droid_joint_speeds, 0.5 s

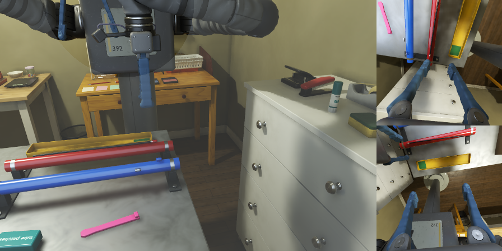R joints 117 34 -77 122 -100 126 -135, 327 -94 318, 0 0 -100, 8 -100 0, 124. L joints 91 24 -78 106 -131 128 -49, 462 46 173, 0 0 -100, -100 -8 0, 50. Camera 1113 66 390, -90 12 -42, 14 99 -2

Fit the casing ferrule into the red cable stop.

done
